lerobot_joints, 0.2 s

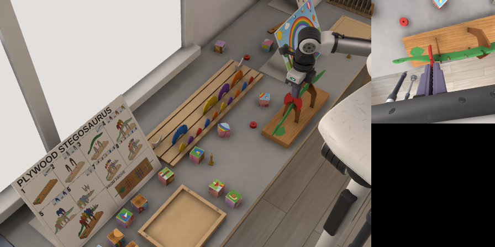R joints 94 107 -68 134 117 -93 29, 531 -116 179, 1 0 -100, 26 -97 0, 3. Torso joints 529. Base. Camera -103 800 1232, 53 -38 -75, -59 -81 -1
{"j1.pos": 93.7, "j2.pos": 106.7, "j3.pos": -68.2, "j4.pos": 133.8, "j5.pos": 116.7, "j6.pos": -93.2, "j7.pos": 28.9, "grip.pos": 3, "t1.pos": 528.6, "forward.pos": 0.0, "left.pos": 0.0, "turn_left.pos": 0.0}

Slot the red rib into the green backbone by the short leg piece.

{"j1.pos": 93.6, "j2.pos": 106.2, "j3.pos": -69.0, "j4.pos": 134.2, "j5.pos": 115.9, "j6.pos": -92.8, "j7.pos": 29.1, "grip.pos": 0, "t1.pos": 528.6, "forward.pos": 0.1, "left.pos": 0.0, "turn_left.pos": 0.0}
